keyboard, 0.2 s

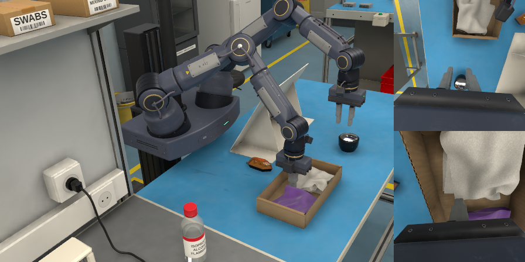R 262 863 1175, 0 100 0, 77 0 -64, 0. L 458 684 1287, 0 100 1, -78 0 62, 29. Base. Camera 880, -4 47 88, 100 8 0

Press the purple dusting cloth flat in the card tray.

R> w1 e1
